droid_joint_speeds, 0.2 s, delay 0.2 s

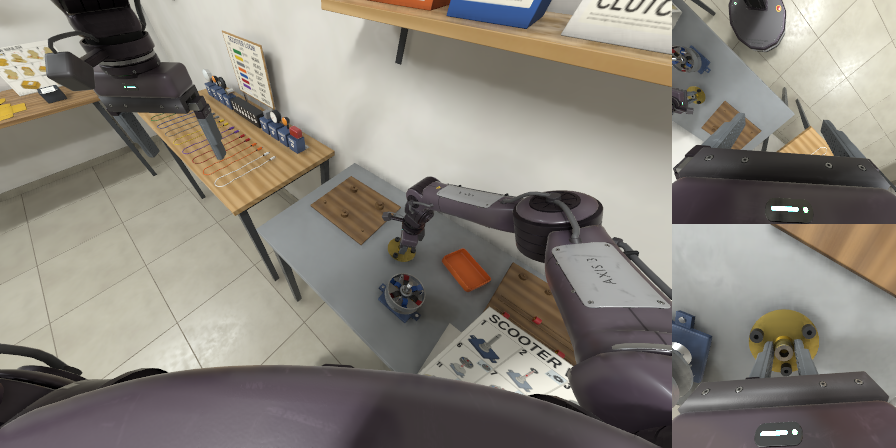R joints 78 21 -118 53 -56 9 -131, 578 -218 48, 0 0 -100, 98 -20 0, 29. L joints -17 146 35 100 -83 52 130, 450 280 530, 0 0 -100, 0 100 0, 110. Torso joints 903. Base. Camera 132 5 756, 60 3 -80, 6 -100 0

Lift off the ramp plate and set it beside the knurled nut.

[-0.06, -0.05, -0.02, -0.10, 0.04, 0.03, -0.02, 0.60, 0.00, 0.00, 0.00, 0.00, 0.00, 0.00, 0.00, 0.00, 0.000, 0.000, 0.000, 0.00]
